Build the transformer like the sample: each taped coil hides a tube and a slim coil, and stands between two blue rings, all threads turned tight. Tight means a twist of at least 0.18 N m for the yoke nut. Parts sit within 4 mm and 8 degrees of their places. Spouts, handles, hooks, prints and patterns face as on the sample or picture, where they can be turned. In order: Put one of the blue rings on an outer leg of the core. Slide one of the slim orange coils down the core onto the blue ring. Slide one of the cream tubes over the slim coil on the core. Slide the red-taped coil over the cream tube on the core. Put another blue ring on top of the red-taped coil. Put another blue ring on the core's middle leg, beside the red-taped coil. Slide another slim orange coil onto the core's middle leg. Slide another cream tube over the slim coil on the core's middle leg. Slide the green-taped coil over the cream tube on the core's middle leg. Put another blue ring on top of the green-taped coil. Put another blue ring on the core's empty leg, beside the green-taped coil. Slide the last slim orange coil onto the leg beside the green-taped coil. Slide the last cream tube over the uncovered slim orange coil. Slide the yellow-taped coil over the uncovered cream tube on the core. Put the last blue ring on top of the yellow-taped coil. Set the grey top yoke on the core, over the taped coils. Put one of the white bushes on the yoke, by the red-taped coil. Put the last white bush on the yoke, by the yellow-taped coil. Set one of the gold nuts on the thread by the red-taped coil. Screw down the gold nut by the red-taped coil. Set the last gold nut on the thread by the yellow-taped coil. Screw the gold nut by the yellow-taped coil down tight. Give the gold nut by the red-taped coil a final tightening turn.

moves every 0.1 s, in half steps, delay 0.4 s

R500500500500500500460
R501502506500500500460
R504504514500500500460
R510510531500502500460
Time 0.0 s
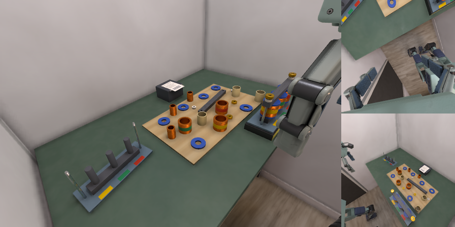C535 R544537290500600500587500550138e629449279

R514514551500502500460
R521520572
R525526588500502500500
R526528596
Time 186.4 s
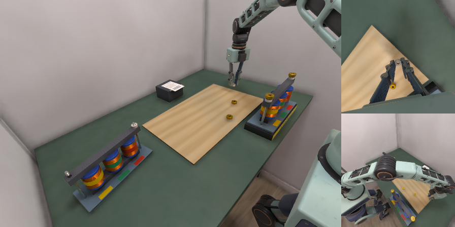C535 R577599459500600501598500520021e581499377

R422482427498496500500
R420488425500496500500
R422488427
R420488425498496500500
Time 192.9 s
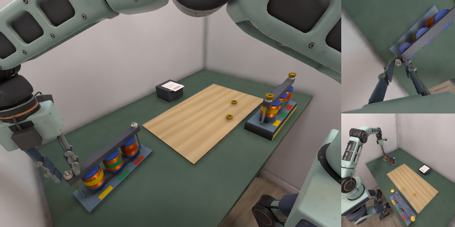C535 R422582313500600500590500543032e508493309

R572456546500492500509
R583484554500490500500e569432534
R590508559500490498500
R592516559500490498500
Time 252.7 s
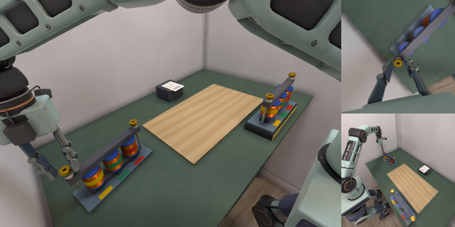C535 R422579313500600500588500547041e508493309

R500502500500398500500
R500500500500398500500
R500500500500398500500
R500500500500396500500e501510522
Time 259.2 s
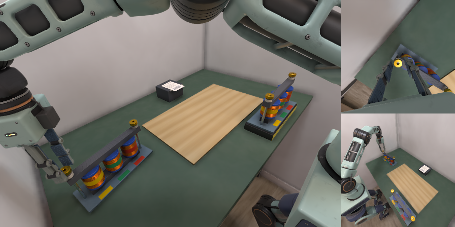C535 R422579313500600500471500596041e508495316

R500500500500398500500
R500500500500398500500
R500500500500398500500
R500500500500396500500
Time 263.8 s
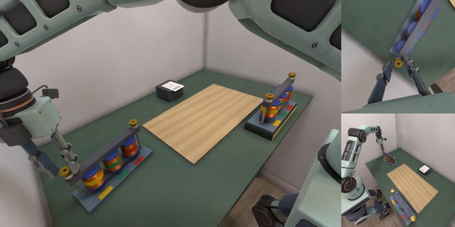C535 R422579313500600500599500516041e508492308

R498500500500402500500
R500500500500398500500
R500500500500398500500
R500500500500398500500
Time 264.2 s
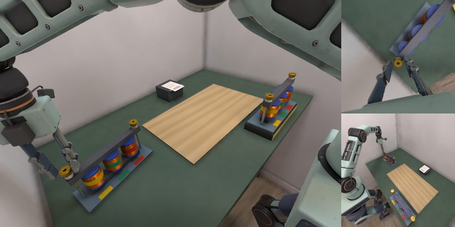C535 R422579313500600500592500538041e508492308

R500502500500398498500
R502502500500398498500
R500500500500398500500
R500498500500398500500e503508522
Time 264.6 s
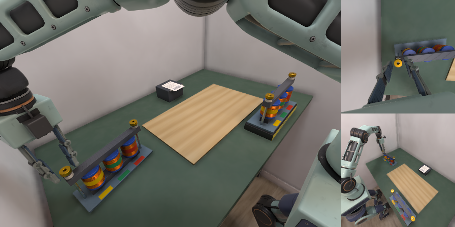C535 R422579313500600500539500592041e508493312

R500500500500396500500
R500502500500398500500
R500500500500398500500
R500500500500398500500
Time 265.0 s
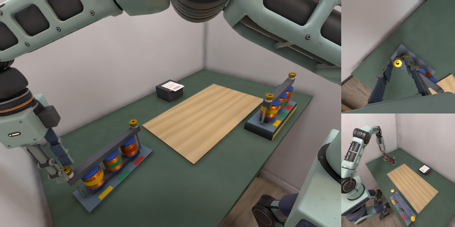C535 R422579313500600500462500592041e508494315

R500500500500398500500
R500500500500398500500
R500500500498398500500
R500500500500396500500
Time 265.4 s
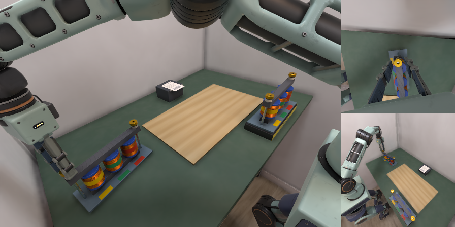C535 R422579313500600501408500539041e508496319

R500500502500398500500
R500500498500404500500
R500500500500440500500
R500500500
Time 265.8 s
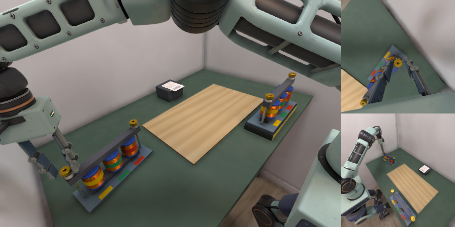C535 R422579313500600500408500462041e508498322

hold
R500500500500500500476
hold
R500500500
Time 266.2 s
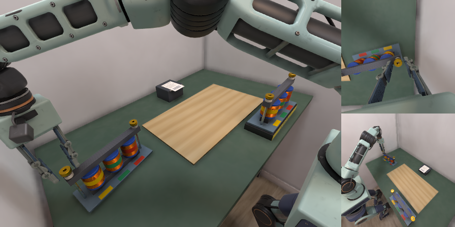C535 R422579313500600500442500419041e508500324

hold
hold
hold
R500500500500508500500
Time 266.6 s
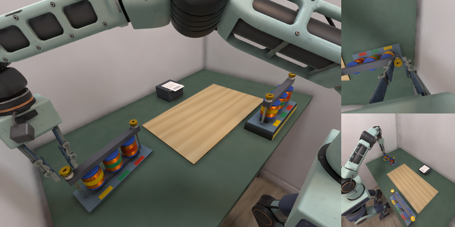C535 R422579313500600500442500418027e508500324

R500500500500544500500
R500500500500582500500e501496496
R500500500500600500500
R500500500500604500500
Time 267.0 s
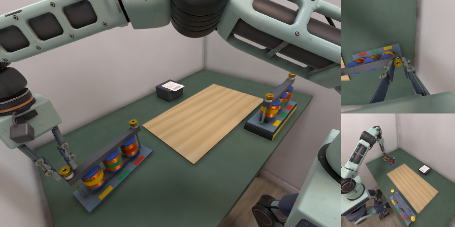C535 R422579313500600500441500419026e508500324

R500500500500602500500
R500500500500602500500
R500500500500604500500
R498500500500602500500
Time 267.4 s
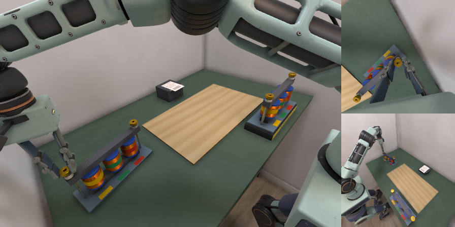C535 R422579313500600500405500468026e508499323

R498500500500602500500
R498500500500604500500
R498500500500604500500
R498500500500602498500
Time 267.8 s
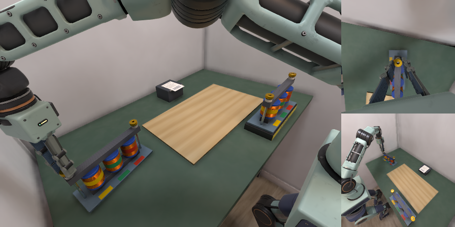C535 R422579313500600500410500544026e509496320

R498500500500602500500e497498488
R498500500502602500500
R498500500500604500500
R498500502500604500500
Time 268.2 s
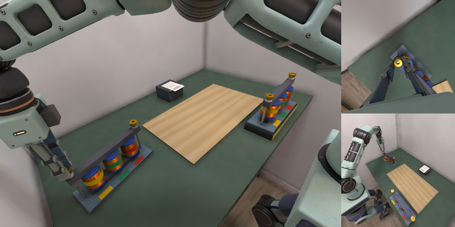C535 R422579313500600500468500595026e509494316

R498500500502602500500
R500500500502602500500
R500500500502602500500
R500500500500596500515
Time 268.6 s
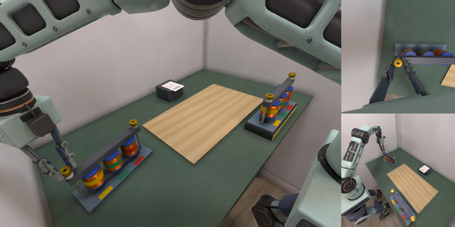C535 R422579313500600500544500590026e508494313

R500500500500560500500
hold
hold
hold
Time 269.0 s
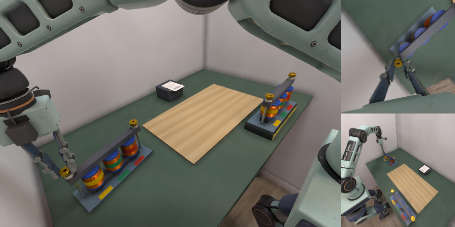C535 R422579313500600500594500533026e508493309

hold
hold
R500500500500494500500
R500500500500458500500
R500500500500418500500
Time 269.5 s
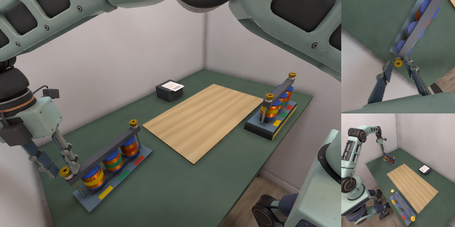C535 R422579313500600500599500516041e508492308

R500500500500400500500
R500500500500398500500
R500500500500396500500
R500500500500398500500
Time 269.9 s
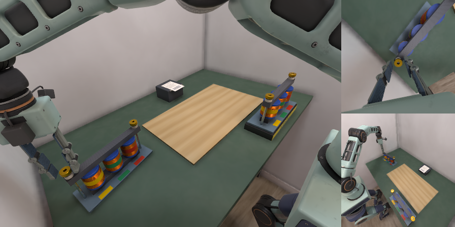C535 R422579313500600500592500538041e508493308

R500500500500398500500e501506524
R500502500500396500500
R500502500500398500500
R500500498500398500500
